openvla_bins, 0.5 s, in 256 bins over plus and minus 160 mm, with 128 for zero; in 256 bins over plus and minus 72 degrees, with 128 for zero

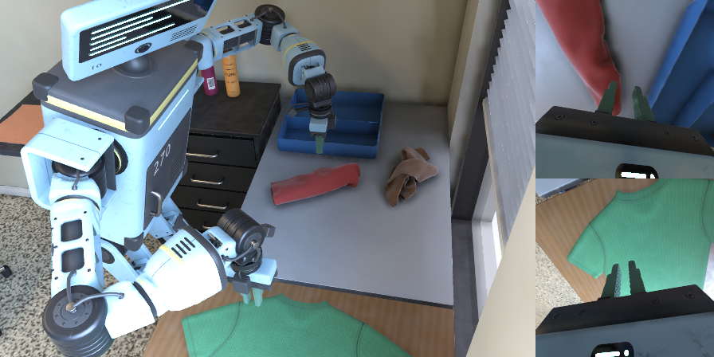R -32 256 1047, 9 75 66, 95 14 -29, 15. L 163 -101 1514, 7 74 66, 22 -66 72, 29. Base. Camera 1038, -8 -75 -66

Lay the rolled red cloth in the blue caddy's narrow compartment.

128 128 128 128 128 128 35 128 128 128 128 128 128 34 128 128 128
